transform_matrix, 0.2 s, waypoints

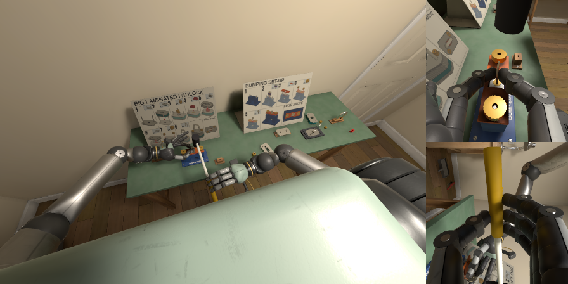R 263 -59 1033, -8 99 -13, -11 12 99, 12, tips 0 -16 145, 23 14 146, 0 14 146, -23 13 146. L 483 -5 962, 1 -95 -31, -100 0 -4, 0, tips 0 10 144, 23 -90 138, 0 -6 147, -23 -90 138. Base. Head -16 58. Camera 119 -20 1600, 50 -15 -85, -28 -96 0
right matrix: -0.990 -0.111 -0.082 0.263 -0.095 0.120 0.988 -0.059 -0.100 0.986 -0.130 1.033; gripper: 0.012; thumb: 0.000 -0.016 0.145; index: 0.023 0.014 0.146; middle: 0.000 0.014 0.146; ring: -0.023 0.013 0.146
left matrix: -0.033 -0.999 0.013 0.483 -0.306 -0.002 -0.952 -0.005 0.952 -0.035 -0.306 0.962; gripper: 0.000; thumb: 0.000 0.010 0.144; index: 0.023 -0.090 0.138; middle: 0.000 -0.006 0.147; ring: -0.023 -0.090 0.138
base: 0.000 0.000 0.000
head: -0.286 1.021

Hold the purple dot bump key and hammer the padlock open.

right matrix: -0.989 -0.127 -0.080 0.264 -0.096 0.125 0.988 -0.058 -0.115 0.984 -0.136 1.036; gripper: 0.000; thumb: 0.000 0.005 0.134; index: 0.023 0.003 0.141; middle: 0.000 0.001 0.141; ring: -0.023 0.002 0.141
left matrix: -0.034 -0.999 0.013 0.483 -0.306 -0.002 -0.952 -0.005 0.952 -0.036 -0.305 0.961; thumb: 0.000 0.006 0.143; middle: 0.000 -0.001 0.145
head: -0.284 1.019
